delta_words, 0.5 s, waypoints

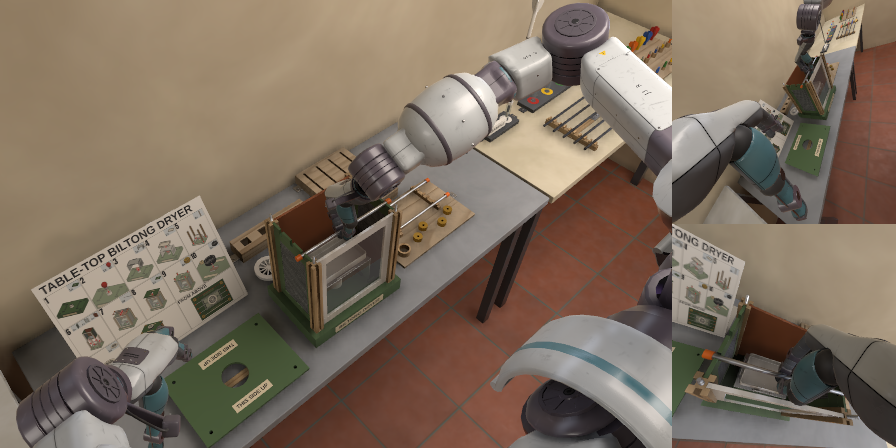R 19 988 840, 7 98 -17, -44 18 88, 0, tips 21 52 151, 30 64 154, 6 63 153. L -252 814 373, 0 100 0, -7 0 -100, 119, tips 22 14 152, 30 -130 154, 6 -130 154. Base. Camera 1241, 0 75 66, 100 0 0

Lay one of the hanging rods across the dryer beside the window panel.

R right 0 open 14t500487501i500511501m500513501 L right 0 B500500500
